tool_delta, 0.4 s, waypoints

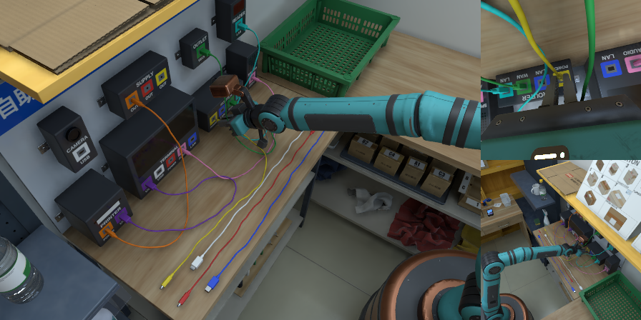R -48 850 844, -67 59 45, -56 0 -83, 11. Camera 906, 0 78 63, 100 0 0

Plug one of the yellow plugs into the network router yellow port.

R495500508500500500489
